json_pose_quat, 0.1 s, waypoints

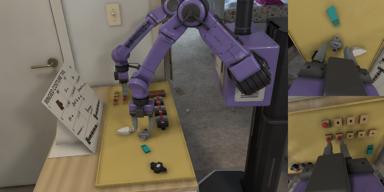R 580 -163 848, -1 0 -100, 19 -98 0, 27. L 458 155 842, 0 0 -100, 99 -12 0, 57. Base. Camera 328 1081 1500, 11 -87 -48, -99 -8 -8
{"right": {"position": [0.580, -0.163, 0.848], "rotation": [0.002, -0.995, -0.096, 0.003], "gripper": 0.027}, "left": {"position": [0.458, 0.155, 0.842], "rotation": [0.001, -0.748, -0.663, -0.001], "gripper": 0.057}, "base": [0.000, 0.000, 0.000]}

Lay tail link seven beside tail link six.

{"right": {"position": [0.591, -0.176, 0.842], "rotation": [-0.002, -0.998, -0.071, 0.001]}, "left": {"position": [0.458, 0.155, 0.841], "rotation": [-0.002, -0.750, -0.661, 0.000]}, "base": [0.000, 0.000, 0.001]}
